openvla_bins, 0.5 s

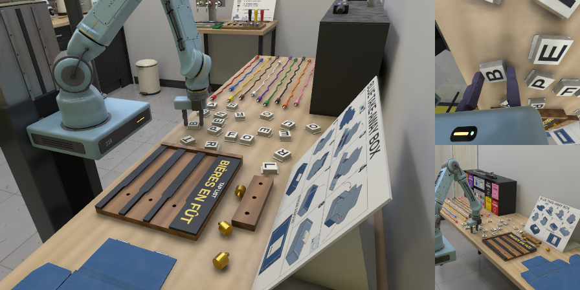R -60 -78 1057, 4 87 50, 100 1 -9, 42. Base. Camera 473, -4 -87 -49

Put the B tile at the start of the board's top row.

128 129 128 127 128 129 0 128 128 128
